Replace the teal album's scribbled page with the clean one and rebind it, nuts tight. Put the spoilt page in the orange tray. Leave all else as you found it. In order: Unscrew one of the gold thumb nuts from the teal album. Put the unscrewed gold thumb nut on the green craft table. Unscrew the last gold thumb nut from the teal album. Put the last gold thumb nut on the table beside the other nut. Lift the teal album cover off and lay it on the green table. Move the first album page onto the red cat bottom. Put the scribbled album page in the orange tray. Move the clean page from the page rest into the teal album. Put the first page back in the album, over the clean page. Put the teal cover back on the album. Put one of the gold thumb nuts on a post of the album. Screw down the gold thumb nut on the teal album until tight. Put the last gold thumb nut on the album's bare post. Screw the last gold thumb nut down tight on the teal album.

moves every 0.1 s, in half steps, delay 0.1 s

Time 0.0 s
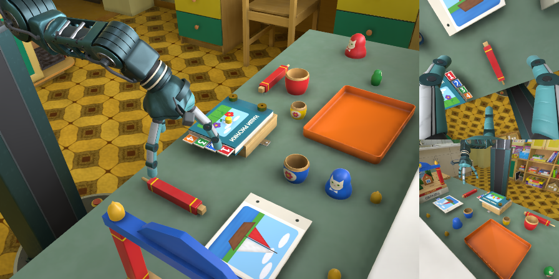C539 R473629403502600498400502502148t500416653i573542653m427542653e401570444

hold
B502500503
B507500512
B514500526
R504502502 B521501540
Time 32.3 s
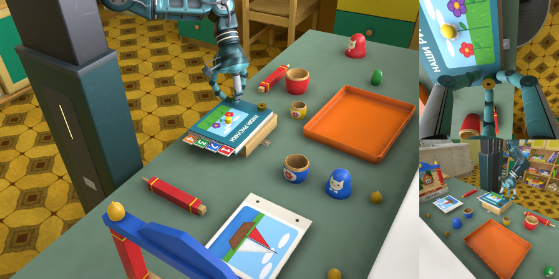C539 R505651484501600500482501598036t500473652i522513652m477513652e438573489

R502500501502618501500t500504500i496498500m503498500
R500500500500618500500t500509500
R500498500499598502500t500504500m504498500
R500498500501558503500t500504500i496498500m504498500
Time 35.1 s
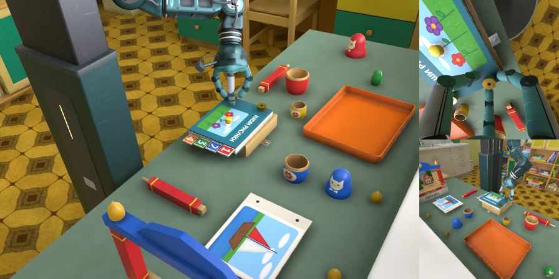C539 R505651484501600499519500598036t500473652i523513653m477513653e444573490

R499498502501606503500t500504500i495497500m505497500
R500498500499566502500t500505500i495497500m505497500
R502500501500528500500t500501500i498499500m502499500
R500500500500508500500t500506498i494496497m506496497
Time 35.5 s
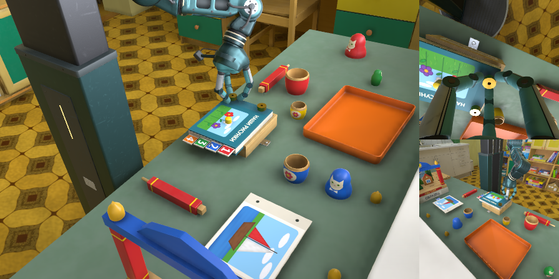C539 R505651484500600499572500569024t500480653i518510653m482510653e455572490

Rt500511495i486492492m514492492
R500500500t500515493i482490489m518490489
hold
R500498500500486500500i483490490m518490490
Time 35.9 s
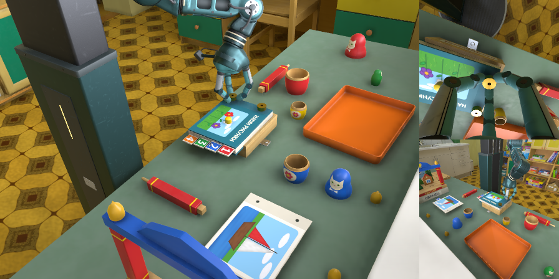C539 R505651484500600499573500568020t500482652i516509651m484509651e456571490

R500498500500444500500
R500498500502404501500
R500498500500384500500t500514493
R498500499501382498500t500515492i481489489m519489489
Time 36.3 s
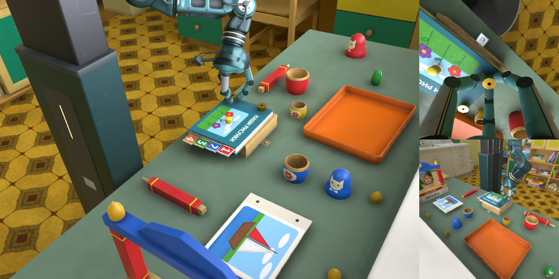C539 R505651484499600500535500594020t500482652i516509651m484509651e451572491

R497500501501382498500
R497498501501382498500
R497500501501382498500
R498500499501388498500
